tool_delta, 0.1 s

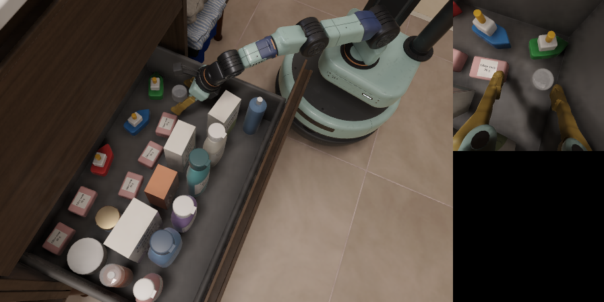R -46 864 508, -52 85 9, 31 9 94, 85. Camera 915, 8 93 37, 100 -9 0

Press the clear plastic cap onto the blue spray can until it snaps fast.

R496501507499500501500
